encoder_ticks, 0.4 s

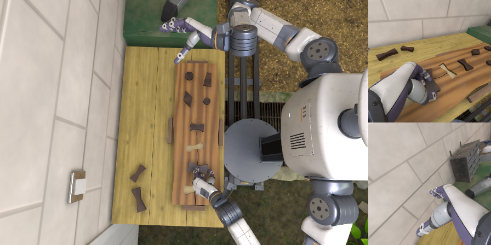R joints 56 46 -28 138 21 -110 126, 536 -251 1280, 82 36 -45, 40 -92 1, 96, tips 15 -12 123, 21 106 124, 4 106 125, -13 107 122, -28 104 102. L joints 25 68 -57 130 45 -35 69, 399 137 928, -14 -59 -80, -99 14 7, 18, tips 15 -23 124, 16 -68 125, 6 -43 75, -10 -40 67, -21 -39 59. Torso joints 764. Base. Camera 490 116 1974, 0 -17 -98, -100 -2 1
2687,2575,1724,3617,2290,792,3485,96,15,-12,123,21,106,124,4,106,125,-13,107,122,-28,104,102,2336,2824,1399,3522,2560,1653,2835,18,15,-23,124,16,-68,125,6,-43,75,-10,-40,67,-21,-39,59,764,0,0,2048

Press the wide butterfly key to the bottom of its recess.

2691,2571,1719,3611,2288,792,3483,96,15,-12,123,21,106,124,4,106,125,-13,107,122,-28,104,102,2315,2807,1382,3482,2546,1679,2817,20,15,-23,124,14,-73,125,6,-43,75,-10,-40,67,-20,-39,59,763,0,0,2048
